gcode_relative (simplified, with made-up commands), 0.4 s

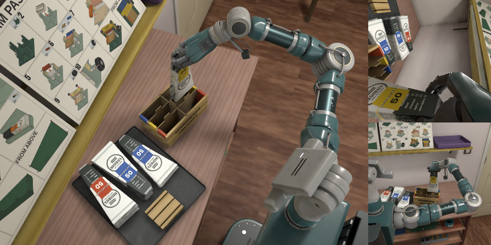R 564 -342 366, 70 -9 -71, 17 98 4, 45, tips 16 22 124, 24 83 126, 6 81 125, -10 43 56, -22 42 51. Base. Camera 175 280 1317, 25 -38 -89, -87 -49 -4

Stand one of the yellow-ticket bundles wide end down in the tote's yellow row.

G91 G1 X-0.3 Y-0.1 Z-8.7 A0.0 B0.0 C0.0 S29.8
M100 (thumb) -0.9 -0.2 -0.7
